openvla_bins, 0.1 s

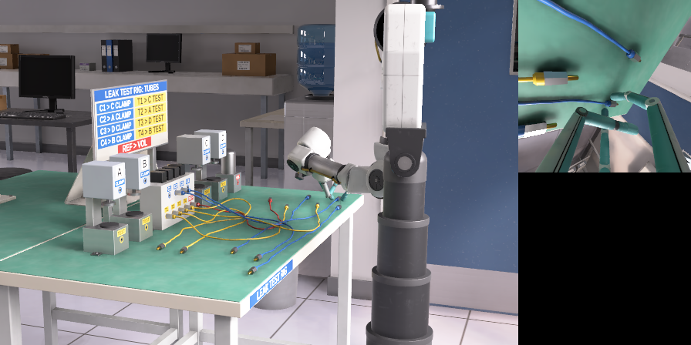R 252 91 2552, 29 62 73, 33 -78 53, 49, tips 0 53 154, 18 10 200, -17 10 199. Base. Camera 562, 0 -98 -18

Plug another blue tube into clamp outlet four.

128 128 128 128 128 128 52 128 128 128 126 127 127 130 127 127 128 128 128
